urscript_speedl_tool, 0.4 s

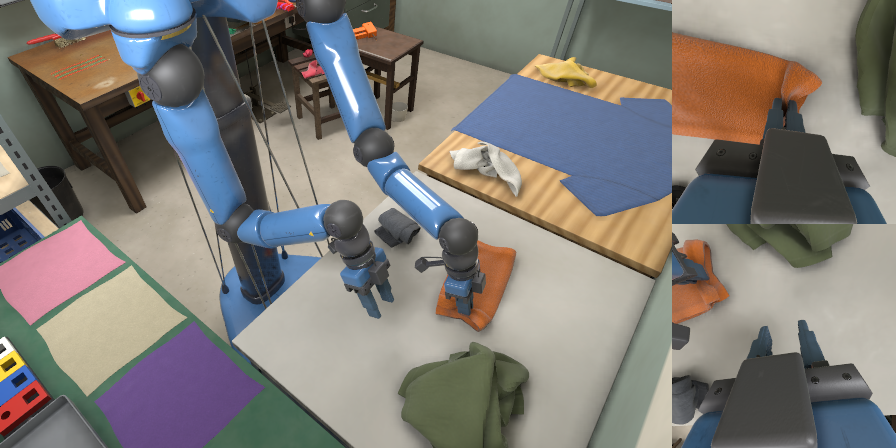R 70 796 523, 33 91 -26, -61 0 -79, 40. L 274 876 565, 21 97 -12, -50 1 -87, 8. Base. Camera 1047, -2 72 69, 100 3 0

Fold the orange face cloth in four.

speedl(in_tool([0.000, 0.000, 0.000, 0.00, 0.00, 0.00]), a=5) # right
rq_move(148) # right
speedl(in_tool([-0.001, -0.002, 0.000, 0.00, 0.00, 0.00]), a=5) # left
rq_move(235) # left
set_base([0.000, 0.000, 0.000])
